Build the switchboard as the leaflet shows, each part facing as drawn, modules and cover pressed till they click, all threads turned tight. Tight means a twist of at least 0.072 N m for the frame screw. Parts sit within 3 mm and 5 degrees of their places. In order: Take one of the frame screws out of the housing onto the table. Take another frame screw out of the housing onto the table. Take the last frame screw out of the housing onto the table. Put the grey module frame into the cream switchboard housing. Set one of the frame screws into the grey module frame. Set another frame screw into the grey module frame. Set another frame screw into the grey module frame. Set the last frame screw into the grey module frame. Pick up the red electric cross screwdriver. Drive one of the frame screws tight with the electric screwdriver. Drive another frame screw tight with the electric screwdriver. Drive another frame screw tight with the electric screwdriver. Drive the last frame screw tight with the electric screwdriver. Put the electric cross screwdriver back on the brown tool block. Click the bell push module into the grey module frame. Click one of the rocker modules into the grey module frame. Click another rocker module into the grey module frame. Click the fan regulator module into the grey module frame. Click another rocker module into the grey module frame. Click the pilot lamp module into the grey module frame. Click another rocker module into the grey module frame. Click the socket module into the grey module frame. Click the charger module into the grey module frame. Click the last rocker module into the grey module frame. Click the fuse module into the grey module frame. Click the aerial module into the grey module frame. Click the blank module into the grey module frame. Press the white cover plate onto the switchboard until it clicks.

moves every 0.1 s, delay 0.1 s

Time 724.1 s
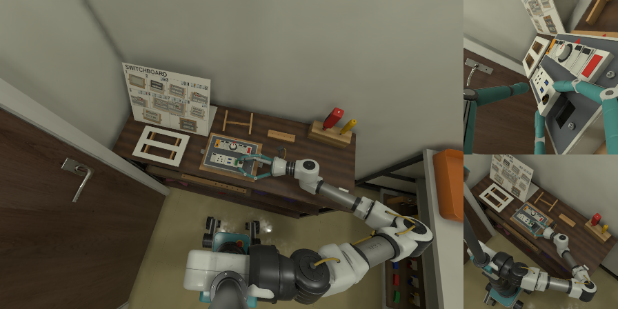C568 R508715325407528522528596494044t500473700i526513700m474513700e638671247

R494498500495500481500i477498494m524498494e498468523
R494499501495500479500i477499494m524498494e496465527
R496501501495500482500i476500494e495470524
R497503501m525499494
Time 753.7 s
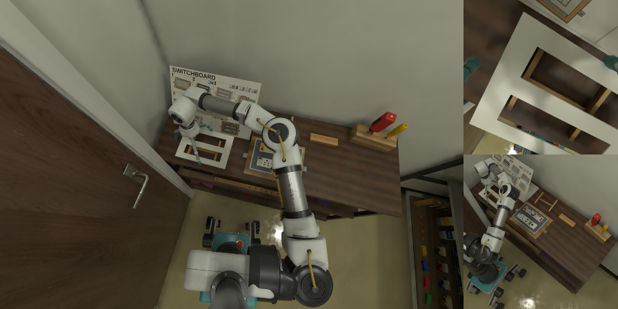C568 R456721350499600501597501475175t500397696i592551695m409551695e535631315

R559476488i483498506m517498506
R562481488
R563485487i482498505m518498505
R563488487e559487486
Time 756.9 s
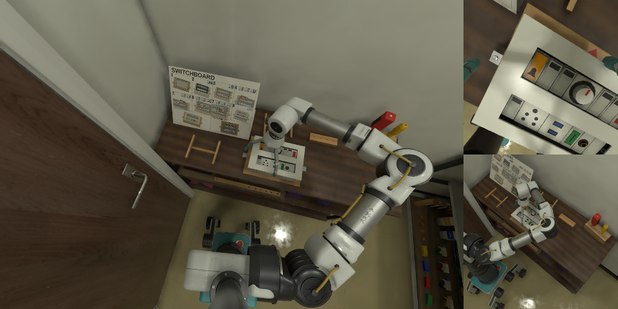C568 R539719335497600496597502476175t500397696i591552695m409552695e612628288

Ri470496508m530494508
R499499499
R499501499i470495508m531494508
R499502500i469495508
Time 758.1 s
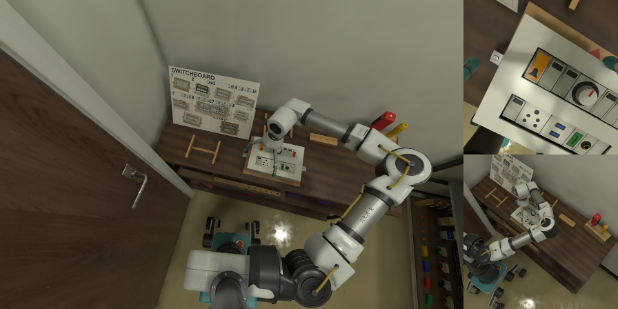C568 R538721335497600496597502476175t500397696i591552695m410552695e612628289

R498500499
R498500499502500499500i465494509m533494508
R499500499502500499500i464494509m533494508
R499500499503500499500
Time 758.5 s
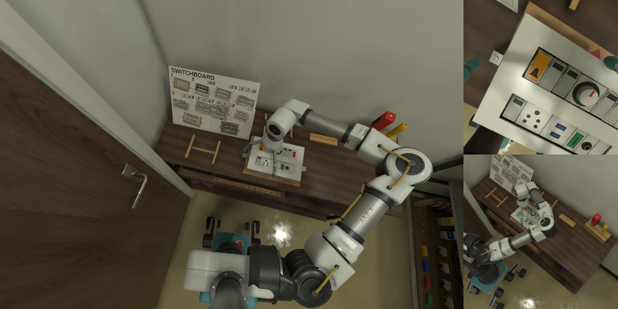C568 R538721335498600497597502477175t500397696i591553695m410552695e611627289

R499501499i463493509m534494508
R499501499502500499500t500495497i468496507m529496506
Ri468496506m529497505
R499501499i469496506m529497506
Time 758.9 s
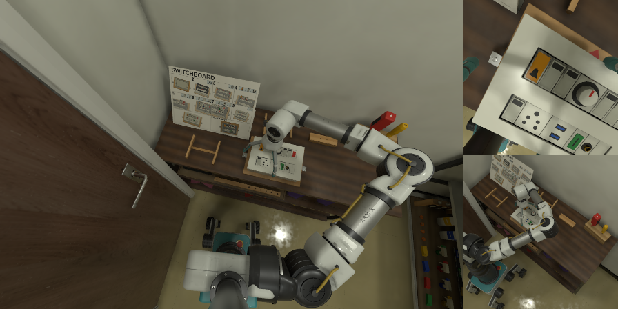C568 R538721335499600500597501477175t500394694i591553695m409552694e611626289

Ri470496506m528497506
R498500499t500496497i476499504m524499504
Rt500493494i480502501m519501501
R497499499t500494495i482502501m518502501
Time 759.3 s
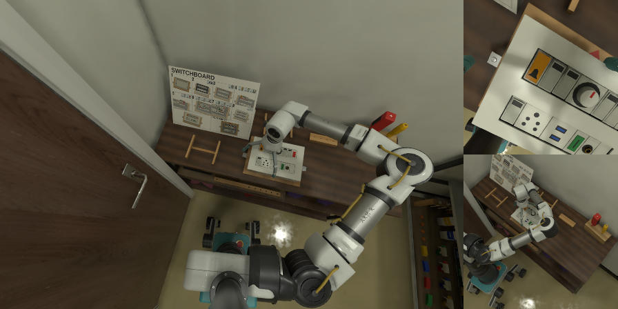C568 R538722335499600500597501477175t500390691i590554692m409554692e611627289

Ri484501502m516501502
R498495499i486500503m514500504
R498489499i487499504m513499504
R501484499500500499500t500505504i505501498m495501498
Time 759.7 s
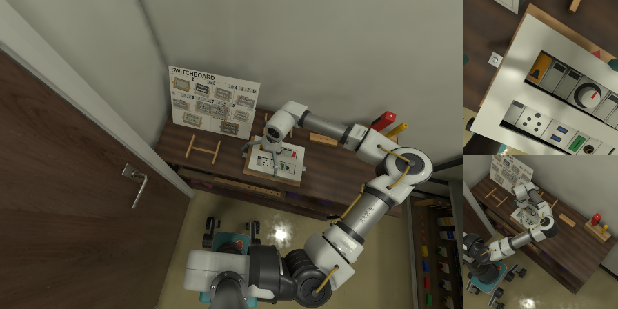C568 R538722335499600500597501477175t500385687i591557689m409558689e611627289

R505482498t500511508i509501497m491500497
R509484497t500512508i509501496m491500496
R512487496t500512508i506501498m494501498
R514489496t500512505i503500499
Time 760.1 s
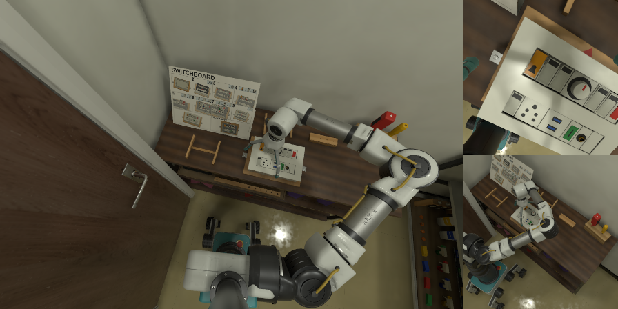C568 R540717335499600500597501477175t500397696i600558686m400558685e612625287

R514491495t500512503m499500500
R514494495t500511503i484491508m516490508
R514497495500500499500t500500499i498499502m502498502
R514500496t500499499i496498504m503498504
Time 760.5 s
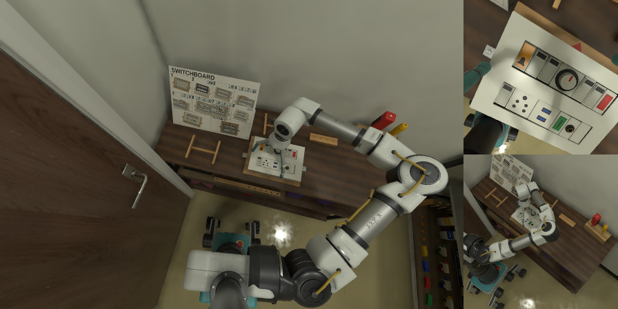C568 R545714333499600500597501477175t500412701i593554690m407554690e616625283

R513502496i497498505m503499505
R512503496t500501500i492495507m508496507
R510502497i491495507m510495507e507503492
R506501497i490494505m510494505e506502494
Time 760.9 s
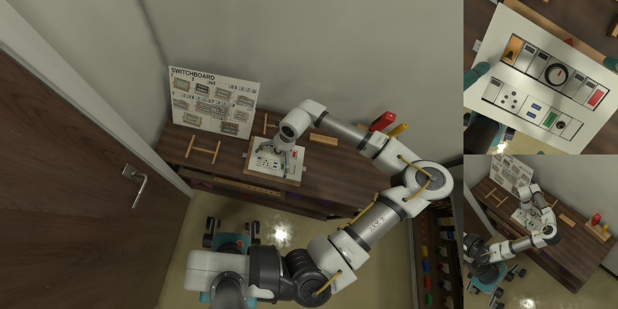C568 R549715333500600500597500477175t500410700i591552694m409553694e619626280

Ri490494503m510494503e502500497
Rt500506501i494497502m505497502
Rt500525504i470483508m529483508
Rt500498499i498499500m502498500
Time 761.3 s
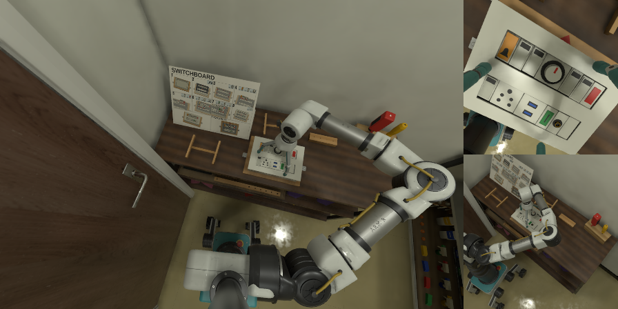C568 R551716333500600500597500477165t500415700i578545700m421546700e620626279

Rt500490498
R499500499
R499504499
R499508499m499501500
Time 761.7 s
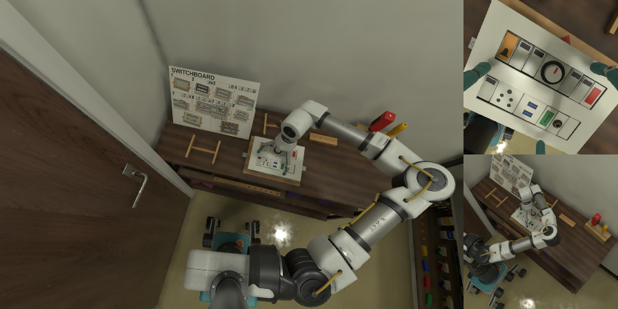C568 R551716333500600500597500477165t500411700i576544700m423544699e620626279

R498509500
R497507500
R497504500
R497503500
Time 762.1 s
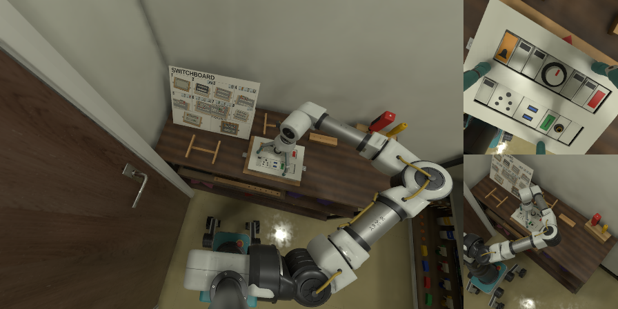C568 R550718333500600501597501477166t500411700i577545699m422545699e620627280

Rt500499500
hold
Rt500498499i500498500
Rt500497499
R498502500m501499500
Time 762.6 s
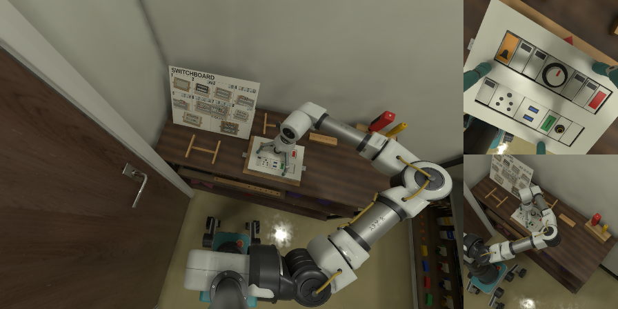C568 R550719333499600501597501477166t500412700i577545699m422545699e620628280

Rt500500501
R499502499
R499506499
R499510499t500501500i500500501m501498501
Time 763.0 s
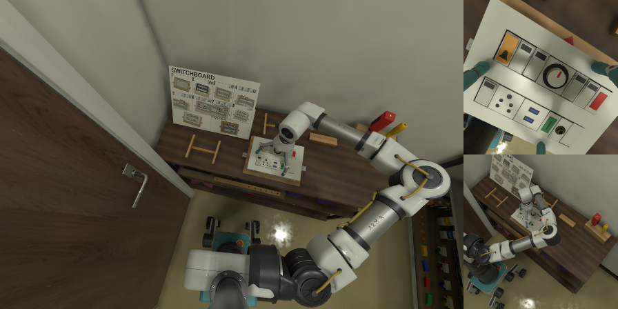C568 R550719333500600500597500477167t500410700i577545699m422546699e619627281

R499514499
R499516499i500499501m502497501
Rt500501500
R500511499m502495502
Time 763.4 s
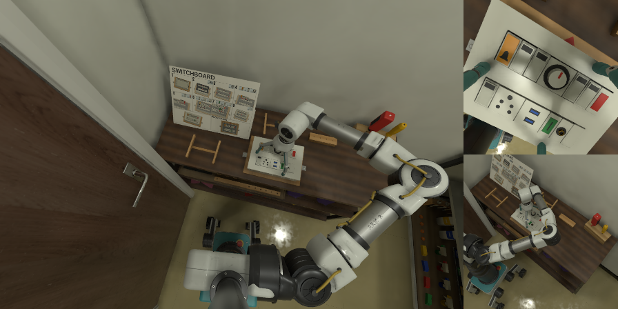C568 R550720335500600501597500477168t500411700i577546699m422547698e619628283

R500502499i500497501
R501495499m502494503
R500488498i500497501
R499485498e502494494
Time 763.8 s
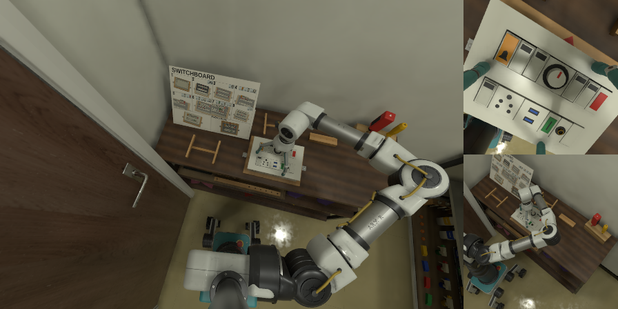C568 R550719333500600500597500477166t500411699i577544700m422544700e619628282

Ri500500499m501500500e501494496
Ri500501500m499503499
Rt500499500
R499498499500501500500i500501500m499502499
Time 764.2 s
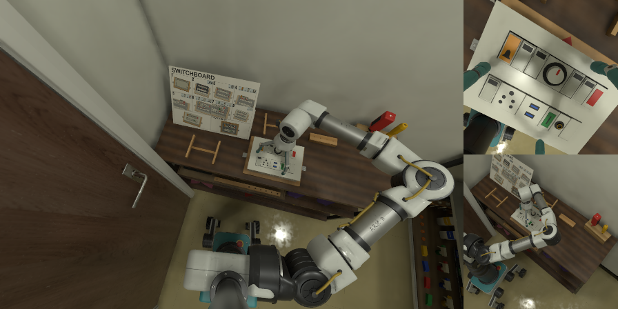C568 R550716333500600500597500477165t500411700i578544700m423543700e619626280

hold
hold
R499490495t500497500i503502500m497502500
R498480490t500491499i508505499m492505499
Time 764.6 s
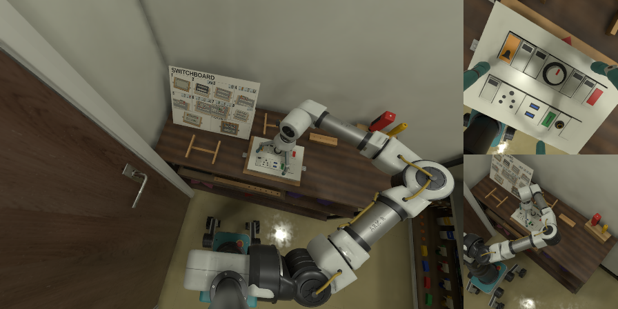C568 R550716333500600500597500476166t500410700i577544700m423544700e619626280

R498468484t500487496i512507496m488507496
R497462480t500485492i513508492m486508492
R497461480t500484489i514508488m486508488
R497464481t500483489i515509488m485509488e505486485
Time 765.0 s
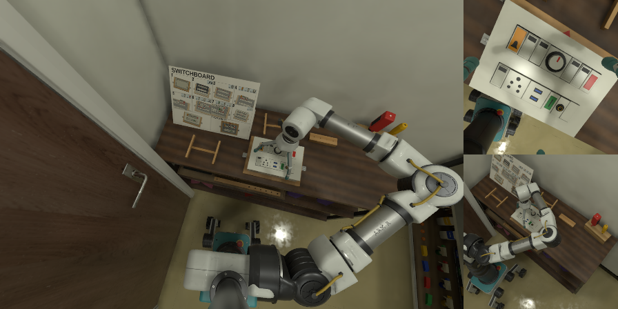C568 R549706328500600501597500476175t500393693i592553694m408553694e621623277

R498471485t500485491i514508490m486508490e503490489
R498479489t500491496e502493492
R498488494
Rt500498499
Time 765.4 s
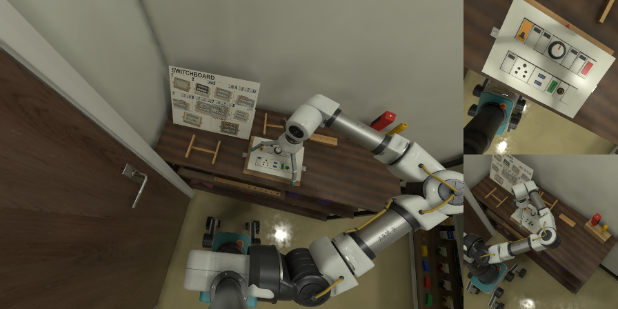C568 R549696323500600501597500476175t500376683i607562682m393562682e622619273

R499498499
hold
hold
hold
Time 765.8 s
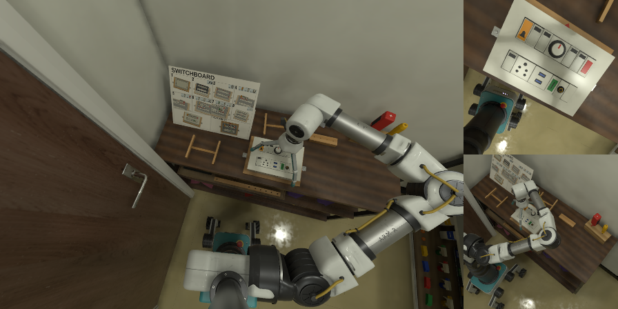C568 R549696323500600500597500476175t500376683i607562682m392562682e622618272

hold
hold
hold
hold
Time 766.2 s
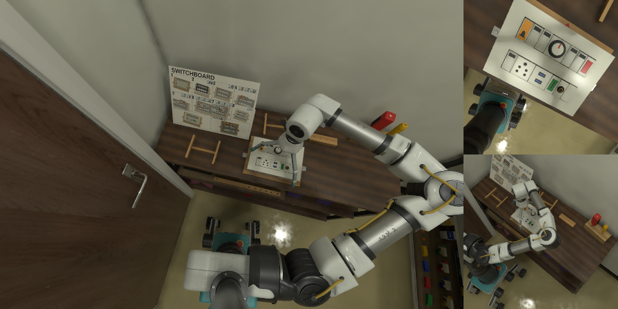C568 R549696323500600500597500476175t500376683i607562682m392562682e622618272

done
